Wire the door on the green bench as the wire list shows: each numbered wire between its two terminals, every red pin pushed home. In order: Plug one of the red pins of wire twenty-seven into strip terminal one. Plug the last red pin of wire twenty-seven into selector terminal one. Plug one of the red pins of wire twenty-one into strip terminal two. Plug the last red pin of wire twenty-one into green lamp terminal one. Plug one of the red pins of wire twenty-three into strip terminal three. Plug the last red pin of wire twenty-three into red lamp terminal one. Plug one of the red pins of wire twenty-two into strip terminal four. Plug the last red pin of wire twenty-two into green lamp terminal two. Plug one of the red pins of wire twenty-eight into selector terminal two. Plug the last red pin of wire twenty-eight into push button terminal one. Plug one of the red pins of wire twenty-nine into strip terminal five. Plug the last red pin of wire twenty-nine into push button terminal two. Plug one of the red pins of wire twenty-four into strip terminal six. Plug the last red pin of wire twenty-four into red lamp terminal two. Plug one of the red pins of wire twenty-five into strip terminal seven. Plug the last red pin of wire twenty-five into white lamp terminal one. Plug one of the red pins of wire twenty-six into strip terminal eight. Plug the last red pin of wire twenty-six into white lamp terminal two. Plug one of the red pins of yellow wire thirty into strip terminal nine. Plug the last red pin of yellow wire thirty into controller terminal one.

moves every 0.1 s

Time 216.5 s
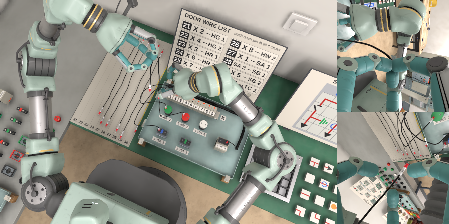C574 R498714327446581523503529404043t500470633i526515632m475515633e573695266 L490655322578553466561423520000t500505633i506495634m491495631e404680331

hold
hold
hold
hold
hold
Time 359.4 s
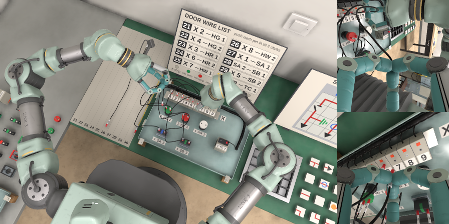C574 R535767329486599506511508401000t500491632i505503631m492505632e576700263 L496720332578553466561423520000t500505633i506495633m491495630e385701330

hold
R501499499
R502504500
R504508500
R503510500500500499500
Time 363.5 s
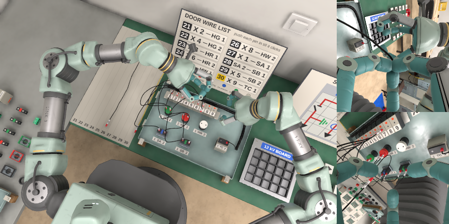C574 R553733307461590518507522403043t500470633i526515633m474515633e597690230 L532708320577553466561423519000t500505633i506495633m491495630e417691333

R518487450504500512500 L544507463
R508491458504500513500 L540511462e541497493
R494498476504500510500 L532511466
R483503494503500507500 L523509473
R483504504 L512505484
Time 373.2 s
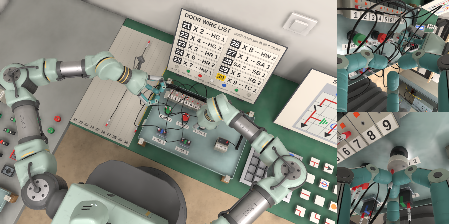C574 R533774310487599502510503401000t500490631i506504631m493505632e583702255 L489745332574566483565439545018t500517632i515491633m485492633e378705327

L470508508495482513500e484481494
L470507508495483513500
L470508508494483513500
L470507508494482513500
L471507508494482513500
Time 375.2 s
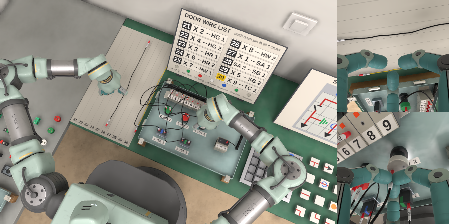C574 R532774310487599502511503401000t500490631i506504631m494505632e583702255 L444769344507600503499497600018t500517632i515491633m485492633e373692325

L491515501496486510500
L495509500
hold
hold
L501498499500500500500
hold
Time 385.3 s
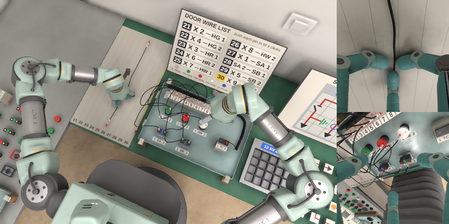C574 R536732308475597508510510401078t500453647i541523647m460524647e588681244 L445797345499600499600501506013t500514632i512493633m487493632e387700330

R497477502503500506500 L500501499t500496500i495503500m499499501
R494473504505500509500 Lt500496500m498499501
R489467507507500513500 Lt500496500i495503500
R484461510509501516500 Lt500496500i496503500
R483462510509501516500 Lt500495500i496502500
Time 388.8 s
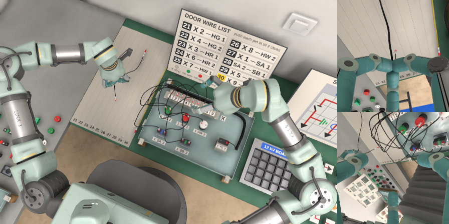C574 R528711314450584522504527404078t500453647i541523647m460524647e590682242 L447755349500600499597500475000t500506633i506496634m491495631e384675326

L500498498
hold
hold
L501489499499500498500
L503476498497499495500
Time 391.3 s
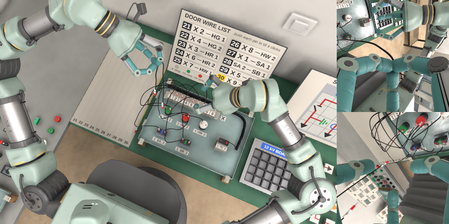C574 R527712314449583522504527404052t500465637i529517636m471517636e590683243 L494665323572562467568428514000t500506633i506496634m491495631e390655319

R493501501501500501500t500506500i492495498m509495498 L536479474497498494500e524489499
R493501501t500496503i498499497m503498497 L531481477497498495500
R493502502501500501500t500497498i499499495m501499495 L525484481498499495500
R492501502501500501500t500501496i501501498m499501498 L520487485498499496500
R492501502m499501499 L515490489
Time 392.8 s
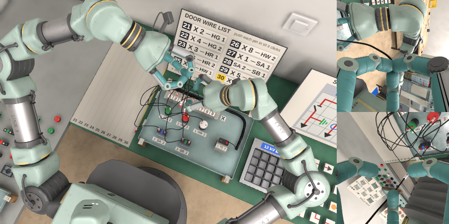C574 R520714317446581523503529404044t500470633i526515633m474515633e588686246 L511655311578553466561423519000t500506633i506496634m491495631e401650318

hold
hold
hold
hold
hold
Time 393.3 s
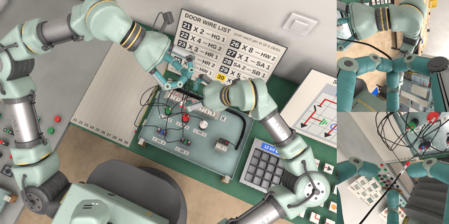C574 R520714317446581523503529404044t500470633i526515633m474515633e588686246 L511655311578553466561423519000t500506633i506496634m491495631e401650318

hold
hold
hold
hold
hold
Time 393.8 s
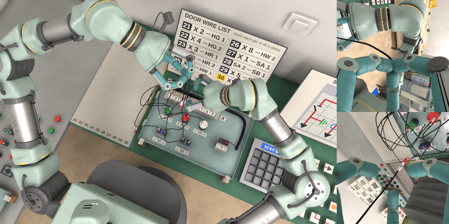C574 R520714317446581523503529404044t500470633i526515633m474515633e588686246 L511655311578553466561423519000t500506633i506496634m491495631e401650318

hold
hold
hold
hold
hold
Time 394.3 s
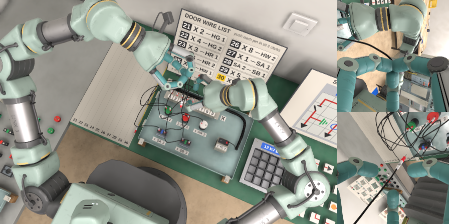C574 R520714317446581523503529404044t500470633i526515633m474515633e588686246 L511655311578553466561423519000t500506633i506496634m491495631e401650318

hold
hold
hold
hold
hold
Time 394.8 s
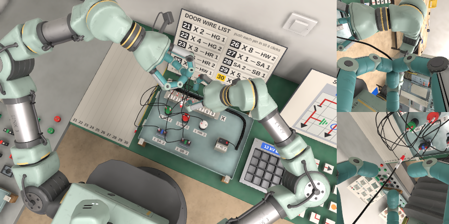C574 R520714317446581523503529404044t500470633i526515633m474515633e588686246 L511655311578553466561423519000t500506633i506496634m491495631e401650318

R496510497501500501500i497498500m502499500
R492521496502500501500t500502500i496497500m504497500
R488527496502500501500
R486524499502500501500t500503499i497498498m502499499
R484519502t500510496i490494494m509495495
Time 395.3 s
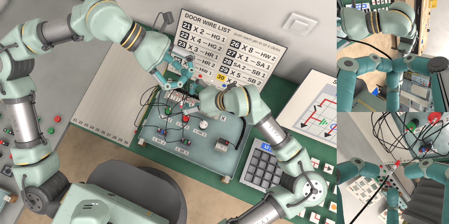C574 R517721317445580525502531405037t500472633i522513633m477513632e589691246 L511655311578553466561423519000t500506633i506496634m491495631e401650318

R484515504t500502499i496498498m503498499
R488509503t500506497i491495495m510495495
Rt500497502i505503503m496502503
Rt500498502m495503503
hold
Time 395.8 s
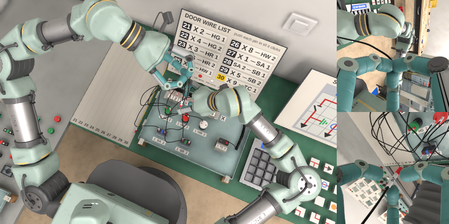C574 R512727318445580525502532405025t500477631i517510630m483510630e587694249 L511655311578553466561423520000t500506633i506496634m491495631e401650318

hold
hold
hold
hold
hold
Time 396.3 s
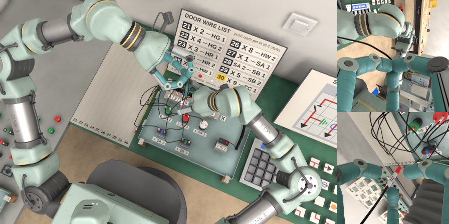C574 R512727318445579525502532405033t500475632i521512632m478512633e587694249 L511655311578553466561423519000t500506633i506496634m491495631e401650318

hold
R500498501t500503499i498499499m502499499
R500499502t500508497i491495495m509495495
R500499502t500505500i496498500m504498500
Ri498499502m503498502
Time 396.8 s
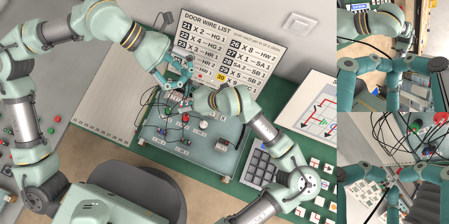C574 R513727319445579525502532405022t500481631i516509631m484510631e587694249 L511655311578553466561423519000t500506633i506496634m491495631e401650318

Rt500501502i499499503m501499503
Rt500502501i497498501m503498501
Rt500504500i496498500m505497500
Rt500505500i495498500m505497500
Rt500504500i496498500m505497500
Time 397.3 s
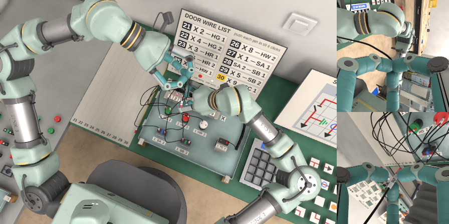C574 R513727319445579525502532405012t500486633i512507633m488507633e587694249 L511655311578553466561423519000t500506633i506496634m491495631e401650318

Rt500504500i496497500m505497500
Rt500504500i496497500m505497500
Rt500504500i496497500m505497500
Rt500499500i495498500m501500499
Rt500502499i497499498m504498497
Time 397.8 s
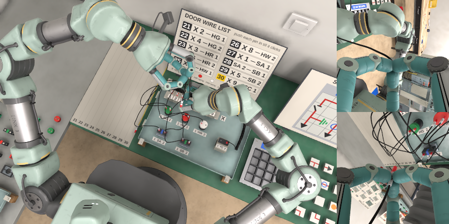C574 R513727319445579525502532405003t500488633i507504633m492505634e587694249 L511655311578553466561423519000t500506633i506496634m491495631e401650318

Rt500510493i489494490m513492488
Rt500516487i482490481m520488480
Rt500513490i485491485m517489484
R501499500500500499500 L500501499
R509504502498500496500 L501510504
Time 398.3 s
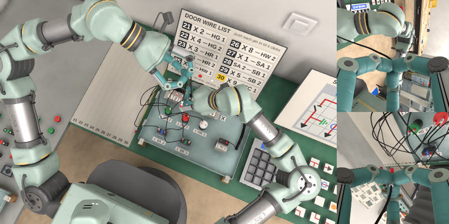C574 R513727319445580525502532405000t500490632i506504632m494504632e587694249 L511655311578553466561423519000t500506633i506496634m491495631e401650318

R519509505496500491500 L504521509
R528514508494500488500 L505530514
R531516510493500486500 L507534516
R533517510493500486500 L506535516
R533517509494500485500 L506535515
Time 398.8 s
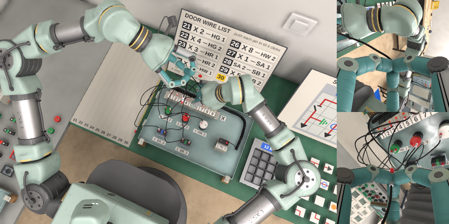C574 R526734323461590517507522403000t500490632i506504632m494504632e585689252 L514669318578553466561423520000t500506633i506496634m491495631e402657323

R531519509494500485500 L505537514
R529522508494500486500 L503540514
R524527507495501488500 L498546513e498526511
R520531505496501490500 L493550512e493528510
R513535503497500492500 L487554510e486531509
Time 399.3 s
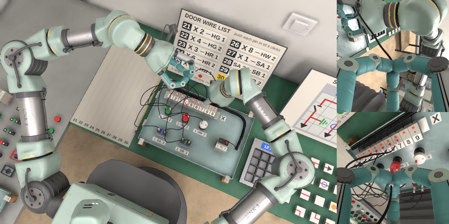C574 R539746327479597510510512401000t500490632i506504632m494504632e581687256 L514689325578553466561423519000t500506633i506496634m491495631e401668327

R508538502497500494500m516488485 L481556508e482534508
R504539500498500496500 L477557507
R502539500499500497500 L475556506
R501536499499500497500 L477553506
R501531499499500497500 L480546505
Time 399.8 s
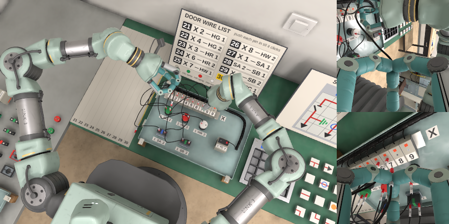C574 R540763327484599506511508401000t500490632i506504632m494504632e579695259 L504714328578553466561423520000t500506633i506496634m491495631e391683330

R501520499 L487530503
hold
L499502498
hold
hold
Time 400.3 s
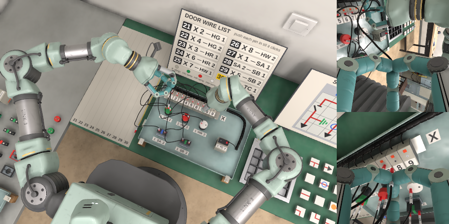C574 R541767327486599506511508401000t500490632i506504632m494504632e579698260 L502720329578553466561423519000t500506633i506496634m491495631e388688330

hold
hold
R501503499498500498500
R502508499496500497500
R501509499495500496500t500513490i485490485m515487485
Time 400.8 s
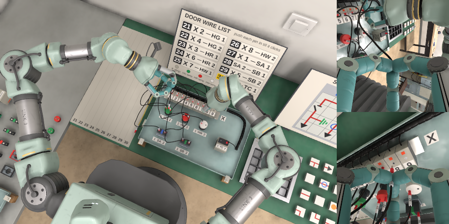C574 R541769327488599503511505401000t500490632i506504632m494504632e578698261 L502720329578553466561423519000t500506633i506496634m491495631e388688330

R499507499495500496500
R497505498
R497504498
R497503497
R498503497
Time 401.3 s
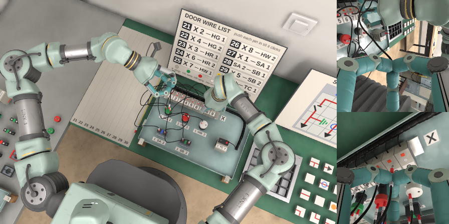C574 R540772327491600499511500401000t500490632i506504632m494504632e575699264 L502720329578553466561423519000t500506633i506496634m491495631e388687330

R499503498
R500504499
R500506499
R500508499t500515488i483489483m517486482
R501512499t500516487i481488481m519485480
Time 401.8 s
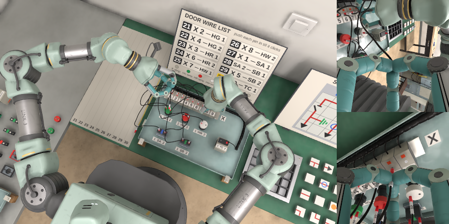C574 R540773327491600500511501401000t500490632i506504631m494504632e575700264 L502720329578553467561423519000t500506633i506496634m491495631e388687330

R501515499t500518485i479487478m521484477
R501515498
Rt500518486i479487478m523487476
hold
hold
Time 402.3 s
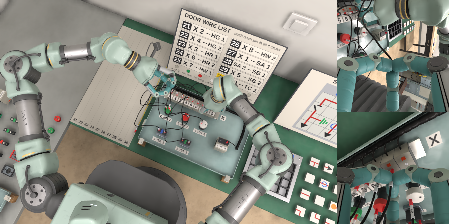C574 R540775327491600500511501401000t500491631i506504631m494504632e575701264 L502720329578553467561423519000t500506633i506496634m491495631e388688330

hold
R501504498t500510493i487492489m515491488
R501499498t500501499i498499499m502499499
R501498499t500499500i501501500m499500500
Rt500497500i502501500m498501500
R500498498t500496500i504502500m497501500
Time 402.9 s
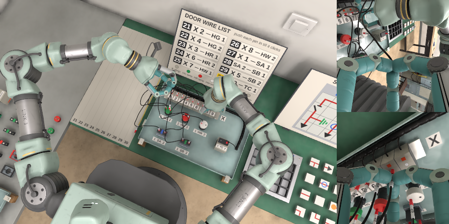C574 R541775327491600499511500401003t500489632i507505631m492505633e575701264 L502720329578553466561423520000t500506633i506496634m491495631e388688330

R500496498t500493500i507504500m492504499 L500498497500500500500
R500486498t500491501i510506501m487507500
R501475498i509505501m491505500
R502464498
R503458497500500501500t500497500i504502500m498501500 L501498498
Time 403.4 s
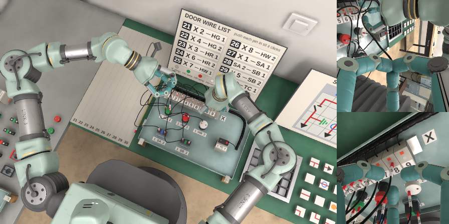C574 R541768327491600500511501401026t500479633i518511632m481511632e575696263 L502720329578553466561423520000t500506633i506496634m491495631e388687330

R506453495501500503500t500491500i508504500m493504500 L511492496
R511450493503500506500 L524485494
R517448488505500509500 L539478491
R523448482506500512500 L548476488e546482505
R526453472507500513500 L553476484e551481503
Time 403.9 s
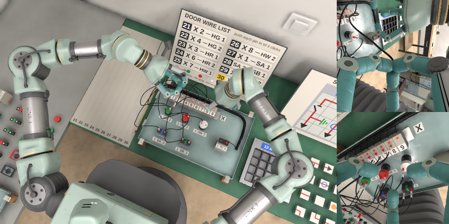C574 R546747324482598505511507401043t500470633i525515632m474515632e582686254 L513714327578553466561423520000t500506633i506496634m491495631e399683331

R528461462507500514500 L554479481e553484501
R528471453507500513500 L553484478e554488499
R527478448506500513500 L553489475e552489496
R526482446506500513500 L551496471
R524484446506500513500 L548502467
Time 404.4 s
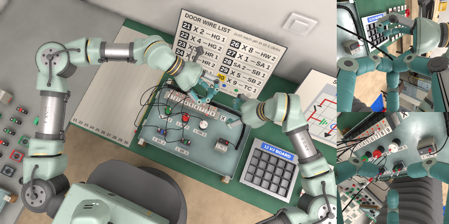C574 R558733304462591515508519402044t500470633i526515632m474515632e597687227 L537708317577553466561423519000t500506633i506496634m491495631e421676330

R518487452507501513500 L544507463
R507491461506501513500 L539510462
R493499479505500511500 L531511466
R483504495503499507500 L523510473
R483504504 L512505484
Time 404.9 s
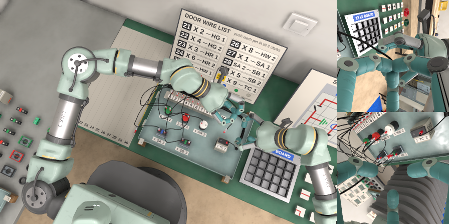C574 R561731290447582523503529404044t500470633i526515632m474515632e602693208 L555713302577553466561423519000t500506633i506496634m491495631e439674326

R489502504500500501500 L504502493
hold
hold
R499498498
hold
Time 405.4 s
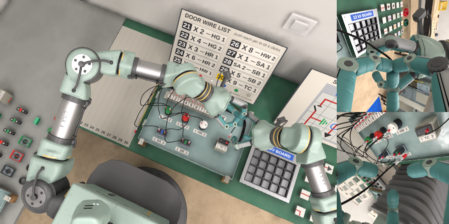C574 R558732291446581523503529404044t500470633i526515632m474515632e602694209 L556713300578553466561423520000t500506633i506496634m491495631e440673325

hold
hold
L497498501
R498498500
hold
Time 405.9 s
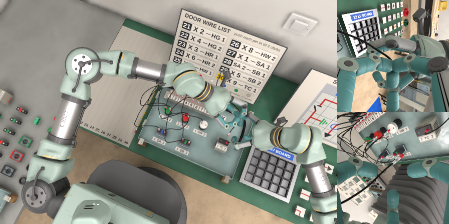C574 R558732291446581523503529404044t500470633i526515632m474515632e602694209 L556713301578553466561423520000t500506633i506496634m491495631e440673326

hold
R498499499
hold
hold
hold
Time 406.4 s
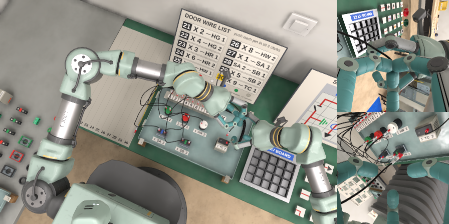C574 R558732291446581523503529404044t500470633i526515632m474515632e602694209 L556713301578553466561423520000t500506633i506496634m491495631e440673326

R495510502495500502500t500501500i498499500m502498500
R491520504491500504500t500503500i496498500m504498500
R487527505489500505500
R486525505492500503500t500503499i498499499m502499499e497508519
R484520505495500502500t500509496i490494494m510494494e497505516
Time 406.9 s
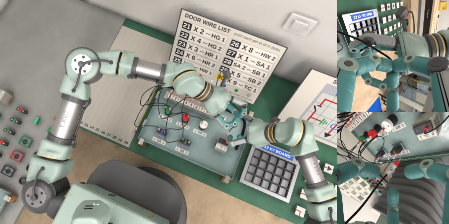C574 R555740293442580514502519402036t500473632i522513632m478513632e601697215 L556713301578553466561423520000t500506633i506496634m491495631e440673326

R484514504t500502499i497498499m503498499
R487508502t500507497i490494495m510494495
Rt500497503i505503504m495503504
hold
hold
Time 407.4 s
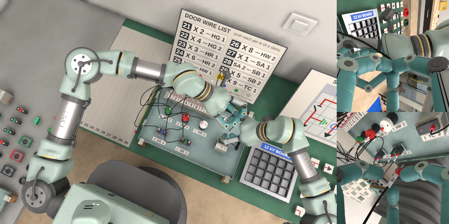C574 R551744294442580513501517401029t500476632i519511631m481511632e601698217 L556713301578553466561423520000t500506633i506496634m491495631e440673325

R498499500t500501500i500500501m500500501
R497500501t500505498i494497498m506497498 L498499499
Rt500505500i497498500m503498500
Rt500505500i496498500m504498500
Rt500503501i497498501m503498501
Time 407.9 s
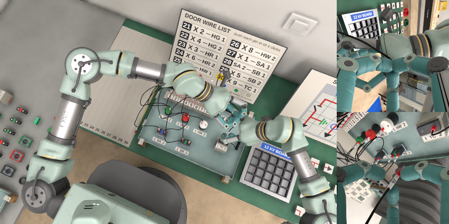C574 R550744294442580513501517401023t500480632i517510632m483510632e601698218 L556713301578553466561423520000t500506633i506496634m491495631e440673326

Rt500503500i496498500m504498500
Rt500503500i496498500m504497500
Rt500504500i496498500m504497500
Rt500504500i496498500m504498500
Rt500504500i496497500m504498500
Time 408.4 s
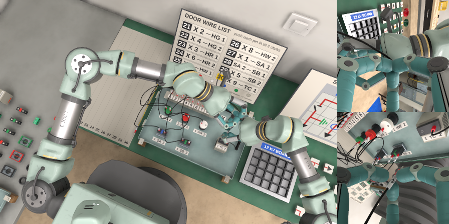C574 R550744294442580513501517401011t500486632i512507633m488506633e601698218 L556713301578553466561423520000t500506633i506496634m491495631e440673326

Rt500504500i496497500m505498500
Rt500504500i496497500m504497500
Rt500502500i496498500m502499500
Rt500499500i495498500m500500499
Rt500507495i491495493m510494492
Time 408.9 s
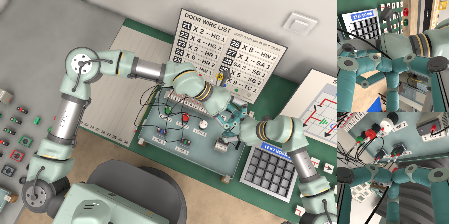C574 R550744294442580513501517401003t500489633i507504633m491505634e601698218 L556713301578553466561423520000t500506633i506496634m491495631e440673326

Rt500514489i484491483m519489482
Rt500515488i484491482m520488481
R497499500500500499500t500513491i485492485m517489484 L496500501
R492502506500500494500m517488484 L484507508
R485505513499499488500 L471515516
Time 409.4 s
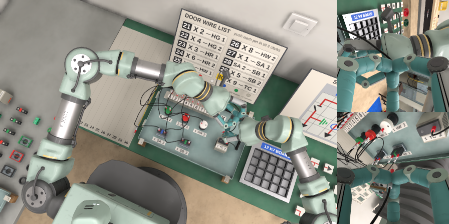C574 R550745295443581513501517401000t500491632i505502632m493505632e600698219 L555714301578553466561423520000t500506633i506496634m491495631e439674326

R479508519498499483500 L460522523
R476509522498499481500 L456525526
R477511521498499481500 L456527526
R479513519498499482500 L458528524
R482517516498499483500 L461531521
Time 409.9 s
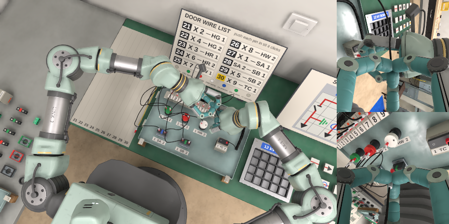C574 R542750304466594509507512401000t500491632i505502632m493505632e594692236 L537725313578553466561423520000t500506633i506496634m491495631e421684332

R485520513498499485500 L463535518
R488524509499499488500 L467539514
R492527506499499491500 L471541512
R495528503499500494500 L475541508
R497525501499500496500i484493485m516487484 L479538506
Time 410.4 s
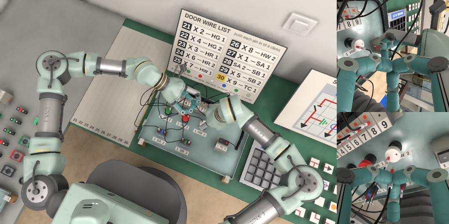C574 R537761308483598506511508401000t500491632i505502632m493505632e588693248 L523743320578553466561423520000t500506633i506496634m491495631e408698334

R498516500 L486525502
R499507499
R499500499501500499500
hold
L500499499
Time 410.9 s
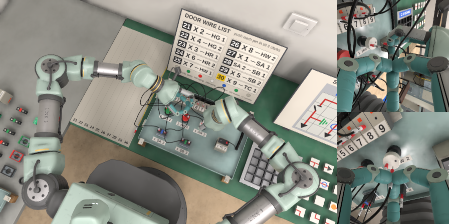C574 R537766309486599506511508401000t500491632i505502632m493505632e587695249 L520750321578553466561423520000t500506633i506496634m491495631e405703333

hold
hold
R502504500499500500500i484493484m516486484
R503509499498500500500
R503511499497500500500
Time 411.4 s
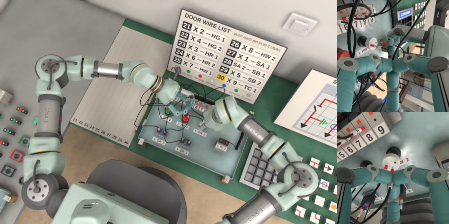C574 R538767309486599505511507401000t500491632i505502632m493505632e587696250 L520750321578553466561423520000t500506633i506496634m491495631e405703333

R500509498
R498506498498500499500
R497504498
R496503498 Lt500499498i497503497m499500500
R497503498 L499498499t500506499i504499498m496498501
